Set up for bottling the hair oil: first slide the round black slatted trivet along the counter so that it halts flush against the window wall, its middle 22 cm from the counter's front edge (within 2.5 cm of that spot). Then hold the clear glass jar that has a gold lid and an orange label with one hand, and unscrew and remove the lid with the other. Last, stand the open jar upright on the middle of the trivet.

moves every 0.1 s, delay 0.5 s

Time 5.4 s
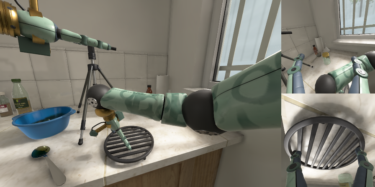C513 R482559321523595521434500575083t500444593i500555593e532520292 L475487304564507577574523436083t500550596i500451597e428535240

R503508493
R505511498
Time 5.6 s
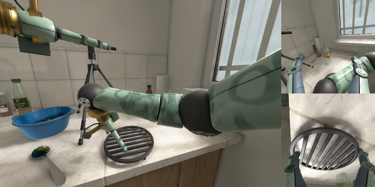C513 R478557317522595522429500571083t500443592i500556592e530521292 L475487304564507577574523436083t500550596i500451597e428535240

R504514500e503501500
R505515504
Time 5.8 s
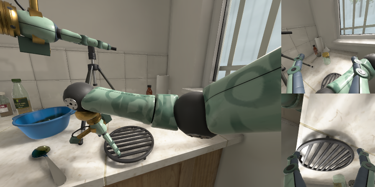C513 R474557312521595523426500567083t500443592i500556592e528521291 L475487304564507577574523436083t500550596i500451597e428535240

R509513508
R515508509
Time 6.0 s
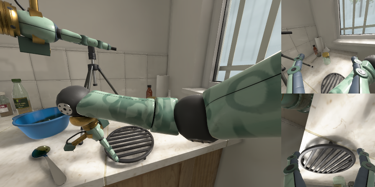C513 R474558310521595523425500566083t500443592i500556592e527522290 L475487304564507577574523436083t500550596i500451597e428535240

R520502510
R528499513501500500500
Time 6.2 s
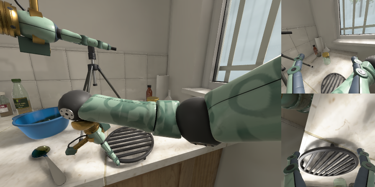C513 R475561310521595523425500567083t500443592i500556592e528523289 L475487304564507577574523436083t500550596i500451597e428535240

R535499515501500499500
R539499516501500499500t500502501
